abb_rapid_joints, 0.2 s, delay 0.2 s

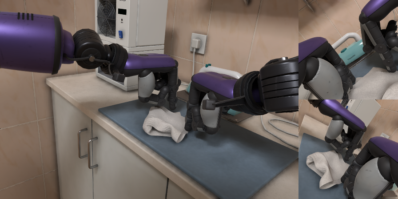R joints -54 120 42 117 15 -26 97, 836 -348 873, 36 21 -91, 88 26 41, 0, tips 36 76 141, 31 78 216, 11 76 130, -17 70 116, -39 68 105. L joints 92 2 -94 62 -110 20 -157, 952 -290 885, 25 -40 -88, -55 69 -47, 0, tips 36 -77 140, 31 -81 217, 11 -76 130, -18 -70 116, -39 -68 105. Torso joints 341. Camera 169 -255 1204, 93 5 -37, 8 -99 7
T_ROB_R: MoveAbsJ [-54.4,120.0,42.3,117.4,15.2,-25.9,97.2], vmax, fine, tool0;
T_ROB_R: g_MoveTo 0.0;
T_ROB_R: Set_thumb [36.4,75.5,141.0];
T_ROB_R: Set_index [31.1,77.9,215.8];
T_ROB_R: Set_middle [10.9,76.3,129.8];
T_ROB_R: Set_ring [-17.5,70.2,115.9];
T_ROB_R: Set_little [-39.0,67.6,104.6];
T_ROB_L: MoveAbsJ [92.0,1.7,-94.4,62.3,-110.2,19.5,-157.3], vmax, fine, tool0;
T_ROB_L: g_MoveTo 0.0;
T_ROB_L: Set_thumb [36.3,-76.8,140.5];
T_ROB_L: Set_index [30.6,-81.1,217.0];
T_ROB_L: Set_middle [11.0,-75.8,130.0];
T_ROB_L: Set_ring [-17.8,-69.9,115.7];
T_ROB_L: Set_little [-38.6,-68.2,104.7];
Set_torso [341.1];

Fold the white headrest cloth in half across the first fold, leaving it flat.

T_ROB_R: MoveAbsJ [-54.7,120.1,42.5,117.3,14.9,-26.0,97.3], vmax, fine, tool0;
T_ROB_R: Set_thumb [37.2,77.0,140.3];
T_ROB_R: Set_index [30.0,83.7,217.4];
T_ROB_R: Set_ring [-17.4,70.2,116.4];
T_ROB_R: Set_little [-39.3,67.5,104.4];
T_ROB_L: MoveAbsJ [91.2,2.0,-94.2,62.4,-110.5,19.1,-157.2], vmax, fine, tool0;
T_ROB_L: g_MoveTo 0.3;
T_ROB_L: Set_thumb [36.4,-77.2,140.3];
T_ROB_L: Set_index [30.1,-84.2,217.9];
T_ROB_L: Set_middle [11.0,-75.8,129.9];
T_ROB_L: Set_ring [-17.7,-69.9,116.1];
T_ROB_L: Set_little [-38.5,-68.3,104.6];
